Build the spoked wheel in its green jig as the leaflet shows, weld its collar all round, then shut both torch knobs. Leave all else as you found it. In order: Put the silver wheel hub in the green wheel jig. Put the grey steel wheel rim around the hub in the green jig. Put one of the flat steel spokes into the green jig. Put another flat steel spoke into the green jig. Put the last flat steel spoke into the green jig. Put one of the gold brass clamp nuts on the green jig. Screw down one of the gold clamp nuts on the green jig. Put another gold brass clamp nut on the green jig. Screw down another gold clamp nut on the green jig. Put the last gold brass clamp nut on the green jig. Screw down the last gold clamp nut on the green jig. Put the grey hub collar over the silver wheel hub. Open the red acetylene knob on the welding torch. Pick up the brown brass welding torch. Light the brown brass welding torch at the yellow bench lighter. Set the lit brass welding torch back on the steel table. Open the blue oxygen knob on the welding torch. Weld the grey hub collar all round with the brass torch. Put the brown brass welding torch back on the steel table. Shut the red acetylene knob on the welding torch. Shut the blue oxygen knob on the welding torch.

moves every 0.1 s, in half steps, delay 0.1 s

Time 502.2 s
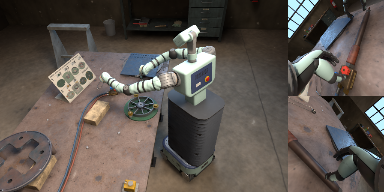C543 R475820653501600500475500597050t512508604i520570606m505571605e549758657 L412822636500600500476500403038t514486604i520435605m505435605e455774562

L496490502502462501500
L498492503502464501500
L499492502500464500500
L499492502500462500500
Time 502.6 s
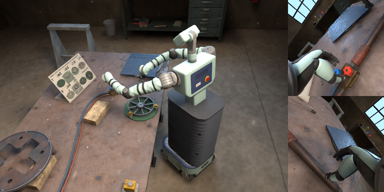C543 R475820653501600500475500597050t512508604i520570606m505571605e549758657 L410821637500600500505500400038t513486604i520435605m505435605e455775556

L496492502500464500500
L498492503500464500500
L498490503502462501500
L498490503502464501500
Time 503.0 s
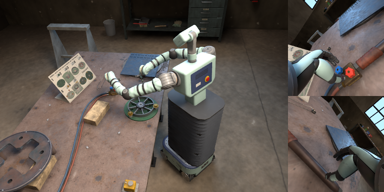C543 R475820653501600500475500597050t512508604i520570606m505571605e549758657 L409820637500600500533500406038t513486604i520435605m505435605e454774553

L498490503500464500500
L498492503500464500500
L498492503500462500500
L497490505500462500500
